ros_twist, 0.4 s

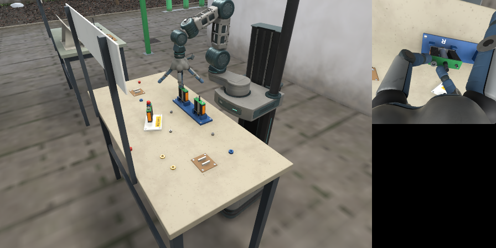R 323 -206 126, 0 0 -100, 64 76 0, 20, tips 0 -20 157, 124 0 138, 0 20 157, -123 0 139. Base. Camera 1042 828 732, -48 -66 -58, -80 60 -2

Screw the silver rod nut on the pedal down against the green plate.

twist: {linear: {x: 0.000, y: 0.000, z: 0.000}, angular: {x: 0.00, y: 0.00, z: 0.01}}
gripper: {position: 0.012}
thumb: {thumb_x: 0.000, thumb_y: 0.011, thumb_z: 0.001}
index: {index_x: 0.000, index_y: 0.000, index_z: 0.000}
middle: {middle_x: 0.000, middle_y: -0.010, middle_z: 0.000}
ring: {ring_x: 0.000, ring_y: 0.000, ring_z: 0.000}
cmd_vel: {linear: {x: 0.000, y: 0.000}, angular: {z: 0.000}}
